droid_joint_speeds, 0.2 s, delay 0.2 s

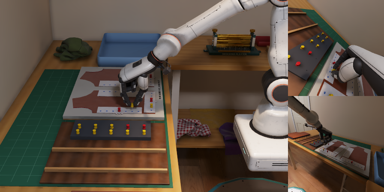R joints 8 2 124 -6 17 -12, 609 -64 64, 4 -12 -99, 100 0 4, 0, tips 21 52 176, 23 79 178, 9 64 89, -14 60 80, -31 59 72. Torso joints 347. Base. Camera 562 1293 785, 0 -89 -46, -100 0 1

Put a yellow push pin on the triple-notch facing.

[0.00, 0.03, 0.01, 0.01, -0.05, 0.01, 1.00, 0.000, 0.000, 0.000, 0.000, 0.000, 0.000, 0.000, 0.000, 0.000, 0.000, 0.000, 0.000, 0.000, 0.000, 0.000, 0.000, 0.000, 0.000, 0.00]
